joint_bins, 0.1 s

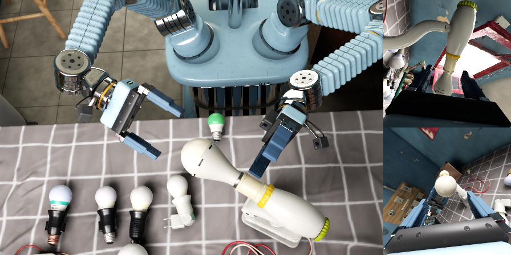R joints -6 19 -13 60 57 68 145, 633 -178 999, 54 82 -21, 55 -53 -65, 94. L joints 29 43 75 95 10 -26 -146, 684 13 950, 83 -51 22, -8 29 95, 70. Torso joints 231. Camera 974 -71 1731, -43 -7 -90, 1 100 -8

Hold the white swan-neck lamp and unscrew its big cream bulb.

129 130 129 128 132 129 132 255 127 136 130 128 115 122 129 190 129
